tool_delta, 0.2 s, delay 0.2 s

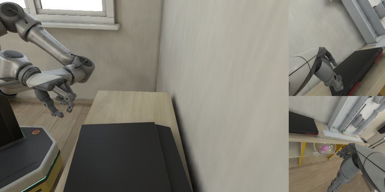R -541 251 178, 0 100 0, 71 0 -71, 104, tips 9 -10 133, 25 112 135, 7 113 135, -11 113 131. L -217 335 436, 50 82 -27, -78 56 27, 19, tips 15 -24 124, 18 -73 122, 7 -47 78, -11 -44 70. Camera 479, 2 52 85, 100 -4 0

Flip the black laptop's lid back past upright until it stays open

R500500500500500500500 L556512563519486479496t501493496i501507498m500500499r500500499
